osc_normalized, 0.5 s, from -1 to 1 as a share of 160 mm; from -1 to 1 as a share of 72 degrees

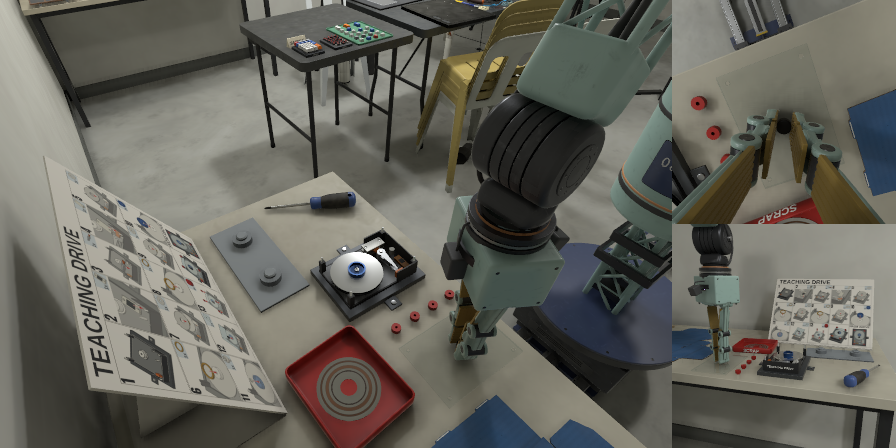R 849 25 811, 0 0 -100, 47 88 0, 17. Base. Camera 1180 197 1360, -39 -62 -68, -84 55 -3

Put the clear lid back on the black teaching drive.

[0.017, -0.097, 0.311, 0.000, 0.000, 0.000, 0.90, 0.000, 0.000, 0.000]
